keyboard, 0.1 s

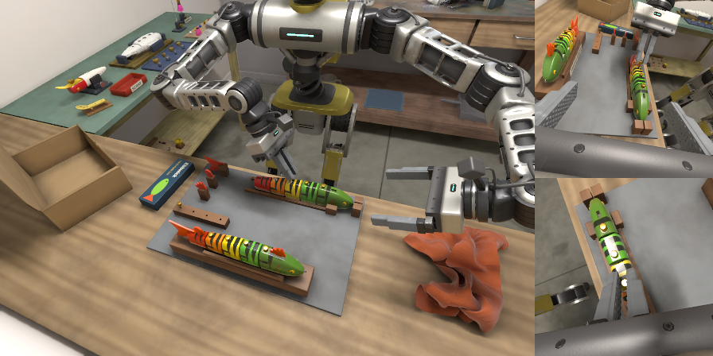R 18 500 489, 44 85 -29, -52 -2 -85, 9. L 190 430 347, -82 38 43, 46 0 89, 110. Base. Camera 595, -5 72 69, 100 7 0

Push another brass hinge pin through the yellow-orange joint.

R> f2 x9
